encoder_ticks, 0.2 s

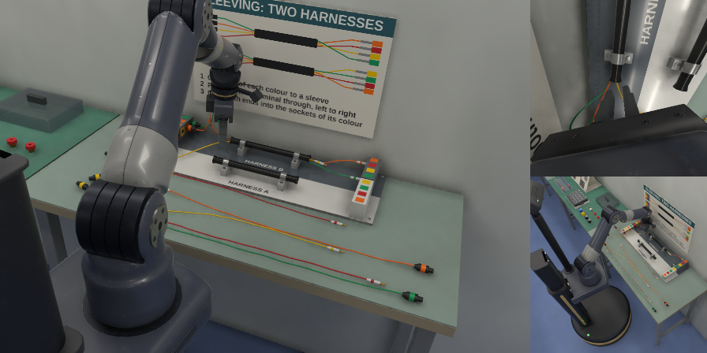R joints -14 54 62 3 60 -107, 619 152 50, 5 6 -100, -87 -49 -7, 18. Torso joints 456. Base. Camera -381 -430 691, 76 34 -55, 44 -89 6
1887,2662,2758,2082,2733,832,18,456,0,0,2048

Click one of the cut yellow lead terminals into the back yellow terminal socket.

1895,2627,2774,2081,2753,837,18,456,0,0,2048
